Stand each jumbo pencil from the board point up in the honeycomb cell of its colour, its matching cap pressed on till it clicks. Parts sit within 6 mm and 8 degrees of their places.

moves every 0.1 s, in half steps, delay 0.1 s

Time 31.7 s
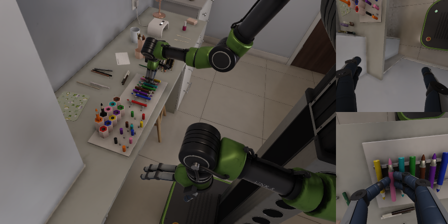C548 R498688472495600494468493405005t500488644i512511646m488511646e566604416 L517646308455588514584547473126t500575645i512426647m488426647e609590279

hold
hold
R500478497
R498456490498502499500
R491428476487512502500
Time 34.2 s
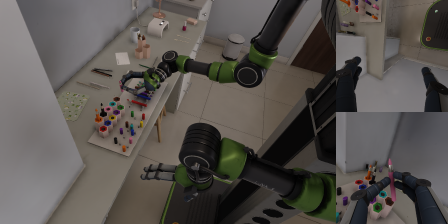C548 R469651414402506484483468593005t500489644i512510646m488511646e590608401 L517646308455588514584547473126t500575645i512426647m488426647e609590279

R443508432431566512500
R441518446449550506500
R445524463469532502500
R462522480484516500500
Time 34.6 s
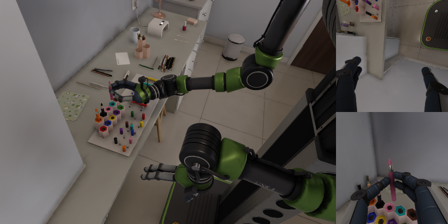C548 R460651405401500512512497599005t500489644i512510646m488511646e591608401 L517646308455588514584547473126t500575645i512426647m488426647e609590279

R477512490
hold
hold
hold
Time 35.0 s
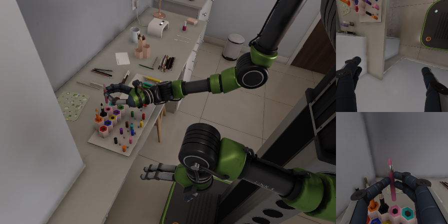C548 R457653404401500515515500599005t500489644i512510646m488511646e588608401 L517646308455588514584547473126t500575645i512426647m488426647e609590279

hold
R501524498
R502546501
R502562501
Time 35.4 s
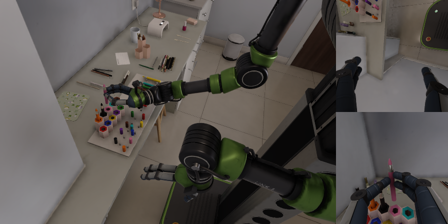C548 R457657404401500515515500599005t500489644i512510646m488511646e586608402 L517646308455588515584547473126t500575645i512426647m488426647e609590279

R502566501
R500568500
R500570500
R501562498
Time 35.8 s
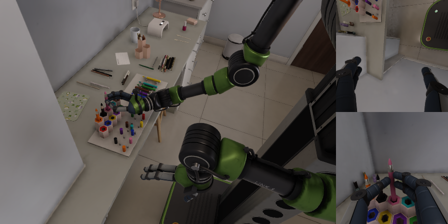C548 R457667404401500515515500599005t500489644i512510646m488511646e577607403 L517646308455588514584547473126t500575645i512426647m488426647e609590279

R501548498t500502499i500498499m500498499
R503530500t500501500i500499500m500499500
Rt500499500i500501500m500501500
Rt500498500i500502500m500502500
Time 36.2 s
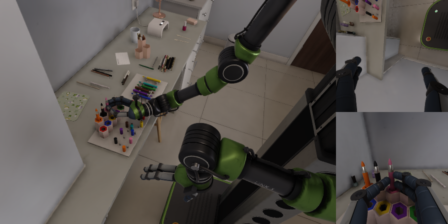C548 R457672404401500515515500599006t500488645i512511646m488511646e569606404 L517646308455588514584547473126t500575645i512426647m488426647e609590279

Rt500497500i500503500m500503500
hold
Rt500498500i500503500m500503500
Rt500498500
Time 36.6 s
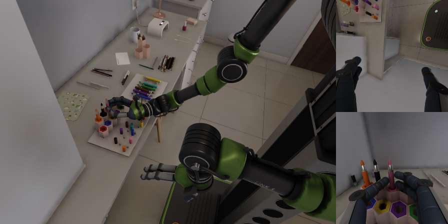C548 R457672404401500515515500599013t500485645i512514646m488514646e569606404 L517646308455588515584547473126t500575645i512426647m488426647e609590279

Rt500498501i500502501
Rm500501501
hold
Rm500501500
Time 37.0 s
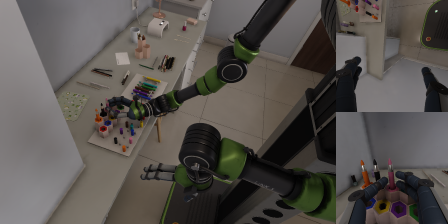C548 R457672404401500515515500599016t500483646i512516647m488516647e569606404 L517646308455588515584547473126t500575645i512426647m488426647e609590279

hold
hold
hold
hold
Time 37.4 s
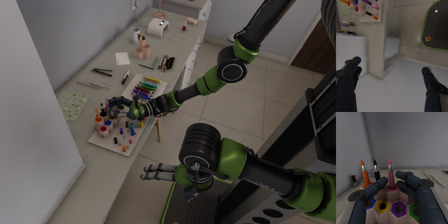C548 R457672404401500515515500599016t500483646i512516647m488516646e569606404 L517646308455588515584547473126t500575645i512426647m488426647e609590279

hold
hold
hold
hold
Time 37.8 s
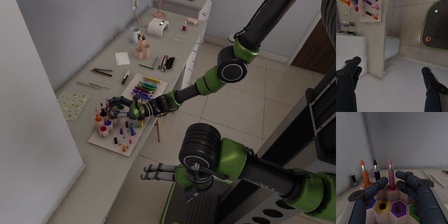C548 R457672404401500515515500599016t500483646i512516647m488516646e569606404 L517646308455588515584547473126t500575645i512426647m488426647e609590279

R517490502
R533480508498500496500t500502500i500498500m500498500
R556472525495500485500t500503499i500497499
R571464543491500471500t500501500i500499500
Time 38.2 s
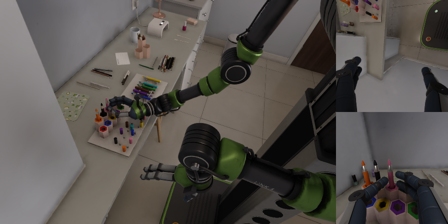C548 R460671405401503515515501599014t500484645i512515647m488515646e577607403 L517646308455588515584547473126t500575645i512426647m488426647e609590279

R577464564487502454500
R576466580485502439500
R570472596481504428500
R567482612479506418500
